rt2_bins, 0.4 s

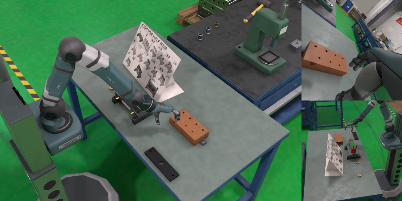R 491 -282 162, 11 -15 -98, 85 -49 18, 70, tips 15 4 125, 24 89 125, 7 89 126. Base. Camera -210 -1077 1411, 42 55 -72, 79 -61 -1

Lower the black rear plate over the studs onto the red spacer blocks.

0 67 108 90 128 109 90 68 128 128 128 128 128 128 128 128 128 128 128 128
